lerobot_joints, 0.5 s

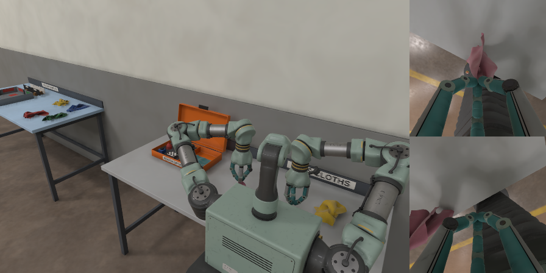R joints 121 12 -97 113 -90 93 39, 356 17 275, 0 0 -100, -87 -49 0, 0, tips 0 -8 147, 6 3 148, -6 4 148. L joints 114 58 -90 128 -109 122 0, 357 260 274, 0 0 -100, 86 -51 0, 0, tips 0 10 144, 6 -5 143, -5 -4 142. Torso joints 369. Base. Camera -547 -220 966, 72 54 -43, 60 -80 1
{"right_j1.pos": 120.9, "right_j2.pos": 11.7, "right_j3.pos": -97.5, "right_j4.pos": 113.0, "right_j5.pos": -90.4, "right_j6.pos": 93.4, "right_j7.pos": 38.9, "right_grip.pos": 0, "right_thumb_x.pos": 0.0, "right_thumb_y.pos": -7.6, "right_thumb_z.pos": 147.4, "right_index_x.pos": 6.4, "right_index_y.pos": 3.4, "right_index_z.pos": 147.5, "right_middle_x.pos": -6.3, "right_middle_y.pos": 3.6, "right_middle_z.pos": 147.8, "left_j1.pos": 113.9, "left_j2.pos": 57.7, "left_j3.pos": -89.7, "left_j4.pos": 128.0, "left_j5.pos": -109.1, "left_j6.pos": 121.6, "left_j7.pos": -0.1, "left_grip.pos": 0, "left_thumb_x.pos": 0.0, "left_thumb_y.pos": 9.8, "left_thumb_z.pos": 143.9, "left_index_x.pos": 6.2, "left_index_y.pos": -5.3, "left_index_z.pos": 142.9, "left_middle_x.pos": -4.7, "left_middle_y.pos": -3.5, "left_middle_z.pos": 142.4, "t1.pos": 368.9, "forward.pos": 0.0, "left.pos": 0.0, "turn_left.pos": 0.0}

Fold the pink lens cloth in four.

{"right_j1.pos": 120.9, "right_j2.pos": 11.6, "right_j3.pos": -97.5, "right_j4.pos": 113.0, "right_j5.pos": -90.4, "right_j6.pos": 93.4, "right_j7.pos": 38.9, "right_grip.pos": 0, "right_thumb_x.pos": 0.0, "right_thumb_y.pos": -2.4, "right_thumb_z.pos": 145.0, "right_index_x.pos": 0.5, "right_index_y.pos": -0.2, "right_index_z.pos": 144.4, "right_middle_x.pos": 0.2, "right_middle_y.pos": 0.1, "right_middle_z.pos": 144.6, "left_j1.pos": 113.9, "left_j2.pos": 57.7, "left_j3.pos": -89.7, "left_j4.pos": 128.0, "left_j5.pos": -109.1, "left_j6.pos": 121.6, "left_j7.pos": -0.1, "left_grip.pos": 0, "left_thumb_x.pos": 0.0, "left_thumb_y.pos": 0.0, "left_thumb_z.pos": 138.2, "left_index_x.pos": -5.4, "left_index_y.pos": 2.8, "left_index_z.pos": 134.6, "left_middle_x.pos": 7.1, "left_middle_y.pos": 3.5, "left_middle_z.pos": 134.4, "t1.pos": 368.9, "forward.pos": 0.0, "left.pos": -0.2, "turn_left.pos": 0.0}
